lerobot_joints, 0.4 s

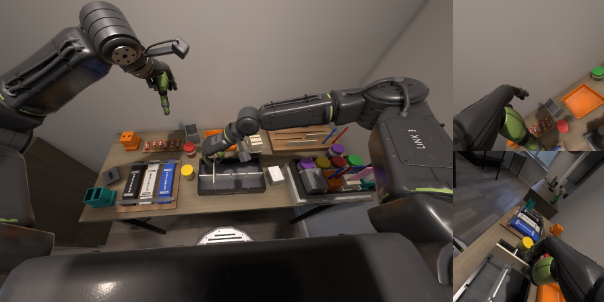R joints 90 28 -110 107 95 -33 -17, 383 28 124, -1 3 -100, 1 100 3, 0, tips 15 40 124, 24 53 125, 6 53 125, -10 43 56, -22 42 51. L joints 86 41 -66 112 61 -97 63, 502 149 326, 0 0 -100, -100 0 0, 96, tips 15 12 123, 23 -106 124, 6 -106 125, -10 -40 67, -21 -39 59. Torso joints 464. Base. Head -3 56. Camera 96 -2 621, 56 -3 -83, -6 -100 0
{"right_j1.pos": 89.9, "right_j2.pos": 28.2, "right_j3.pos": -110.0, "right_j4.pos": 107.2, "right_j5.pos": 95.2, "right_j6.pos": -33.2, "right_j7.pos": -16.7, "right_grip.pos": 0, "right_thumb_x.pos": 15.1, "right_thumb_y.pos": 39.5, "right_thumb_z.pos": 124.0, "right_index_x.pos": 23.7, "right_index_y.pos": 53.3, "right_index_z.pos": 125.0, "right_middle_x.pos": 6.2, "right_middle_y.pos": 53.1, "right_middle_z.pos": 125.2, "right_ring_x.pos": -9.9, "right_ring_y.pos": 43.2, "right_ring_z.pos": 55.7, "right_little_x.pos": -21.9, "right_little_y.pos": 41.7, "right_little_z.pos": 50.6, "left_j1.pos": 86.5, "left_j2.pos": 41.2, "left_j3.pos": -65.7, "left_j4.pos": 112.5, "left_j5.pos": 61.0, "left_j6.pos": -96.6, "left_j7.pos": 63.0, "left_grip.pos": 100, "left_thumb_x.pos": 15.1, "left_thumb_y.pos": 12.3, "left_thumb_z.pos": 123.0, "left_index_x.pos": 23.2, "left_index_y.pos": -105.6, "left_index_z.pos": 124.3, "left_middle_x.pos": 6.1, "left_middle_y.pos": -106.2, "left_middle_z.pos": 125.3, "left_ring_x.pos": -9.9, "left_ring_y.pos": -39.7, "left_ring_z.pos": 66.7, "left_little_x.pos": -21.4, "left_little_y.pos": -38.7, "left_little_z.pos": 59.5, "t1.pos": 463.9, "forward.pos": 0.0, "left.pos": 0.0, "turn_left.pos": 0.0, "pan.pos": -3.4, "tilt.pos": 55.7}

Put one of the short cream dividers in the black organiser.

{"right_j1.pos": 89.6, "right_j2.pos": 28.0, "right_j3.pos": -110.0, "right_j4.pos": 106.8, "right_j5.pos": 95.5, "right_j6.pos": -33.2, "right_j7.pos": -17.4, "right_grip.pos": 0, "right_thumb_x.pos": 17.1, "right_thumb_y.pos": 59.3, "right_thumb_z.pos": 115.8, "right_index_x.pos": 21.4, "right_index_y.pos": 43.5, "right_index_z.pos": 121.0, "right_middle_x.pos": 5.3, "right_middle_y.pos": 42.3, "right_middle_z.pos": 119.4, "right_ring_x.pos": -10.0, "right_ring_y.pos": 42.6, "right_ring_z.pos": 55.9, "right_little_x.pos": -21.4, "right_little_y.pos": 41.3, "right_little_z.pos": 50.8, "left_j1.pos": 86.6, "left_j2.pos": 41.2, "left_j3.pos": -65.6, "left_j4.pos": 112.4, "left_j5.pos": 61.1, "left_j6.pos": -96.7, "left_j7.pos": 63.0, "left_grip.pos": 100, "left_thumb_x.pos": 15.1, "left_thumb_y.pos": 12.0, "left_thumb_z.pos": 123.1, "left_index_x.pos": 22.6, "left_index_y.pos": -105.7, "left_index_z.pos": 124.2, "left_middle_x.pos": 6.2, "left_middle_y.pos": -106.2, "left_middle_z.pos": 125.3, "left_ring_x.pos": -9.8, "left_ring_y.pos": -39.7, "left_ring_z.pos": 66.9, "left_little_x.pos": -20.9, "left_little_y.pos": -39.0, "left_little_z.pos": 59.4, "t1.pos": 462.7, "forward.pos": 0.0, "left.pos": 0.0, "turn_left.pos": 0.0, "pan.pos": -3.4, "tilt.pos": 55.7}
